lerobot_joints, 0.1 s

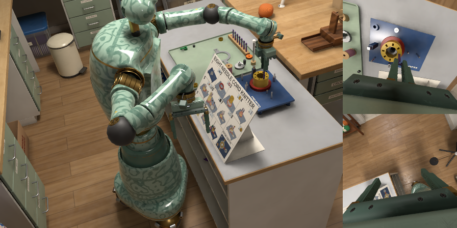R joints 157 77 -125 137 -146 147 -113, 344 -399 283, 10 -41 -91, -96 -26 1, 110. L joints 103 15 -92 54 129 -110 100, 634 137 174, 1 0 -100, 43 -90 1, 11. Torso joints 282. Base. Camera 512 -1316 1241, -18 71 -68, 98 13 -12
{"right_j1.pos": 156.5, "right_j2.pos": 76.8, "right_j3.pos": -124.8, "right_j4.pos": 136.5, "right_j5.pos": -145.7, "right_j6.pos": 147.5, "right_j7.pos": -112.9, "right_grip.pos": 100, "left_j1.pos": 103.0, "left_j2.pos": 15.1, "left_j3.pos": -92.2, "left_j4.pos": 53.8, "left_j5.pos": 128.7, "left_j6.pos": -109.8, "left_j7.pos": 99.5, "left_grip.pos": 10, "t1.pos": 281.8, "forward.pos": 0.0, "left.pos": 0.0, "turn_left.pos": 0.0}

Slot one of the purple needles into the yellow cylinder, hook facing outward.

{"right_j1.pos": 156.5, "right_j2.pos": 76.7, "right_j3.pos": -124.8, "right_j4.pos": 136.5, "right_j5.pos": -145.7, "right_j6.pos": 147.4, "right_j7.pos": -112.8, "right_grip.pos": 100, "left_j1.pos": 102.0, "left_j2.pos": 15.1, "left_j3.pos": -92.2, "left_j4.pos": 53.7, "left_j5.pos": 127.5, "left_j6.pos": -108.7, "left_j7.pos": 99.0, "left_grip.pos": 5, "t1.pos": 281.8, "forward.pos": 0.2, "left.pos": 0.0, "turn_left.pos": 0.0}
